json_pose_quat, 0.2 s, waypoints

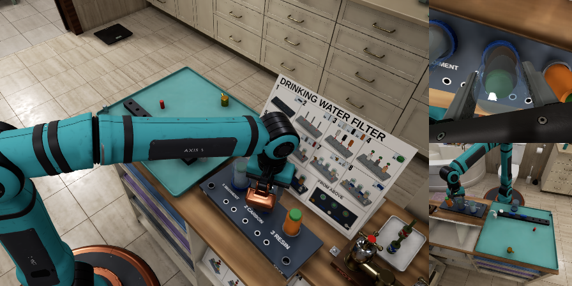R 519 -408 107, 0 0 -100, 21 -98 0, 55. Camera 48 -571 844, 55 38 -74, 54 -84 -3
{"arm": {"position": [0.519, -0.408, 0.107], "rotation": [0.000, -0.994, -0.105, 0.000], "gripper": 0.055}}

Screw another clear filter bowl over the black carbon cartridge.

{"arm": {"position": [0.520, -0.408, 0.106], "rotation": [0.000, -0.995, -0.101, 0.000], "gripper": 0.045}}
